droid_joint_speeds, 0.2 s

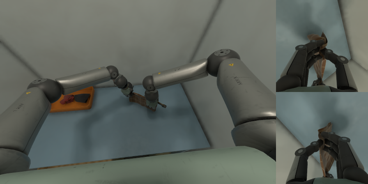R joints 88 23 -118 106 -74 -30 32, 510 -162 935, 31 -22 -92, -74 55 -38, 0, tips 0 -6 142, 23 7 144, 0 12 146, -23 6 144. L joints 73 19 -93 79 -55 -21 -75, 626 2 937, 31 -24 -92, 74 -55 39, 0, tips 0 5 143, 23 -3 144, 0 -12 147, -23 -3 144. Torso joints 871. Base. Head -6 53. Camera 131 -8 1590, 60 -6 -80, -10 -100 0

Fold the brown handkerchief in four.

[0.10, -0.11, -0.16, -0.03, -0.06, 0.04, 0.43, 1.00, 0.000, 0.000, 0.000, 0.000, 0.000, 0.000, 0.000, 0.000, 0.000, 0.000, 0.000, 0.000, 0.02, -0.16, -0.04, -0.27, 0.20, 0.19, -0.40, 1.00, 0.000, 0.000, 0.000, 0.000, 0.000, 0.000, 0.000, 0.000, 0.000, 0.000, 0.000, 0.000, -0.002, 0.000, 0.000, 0.00, 0.00, 0.00]
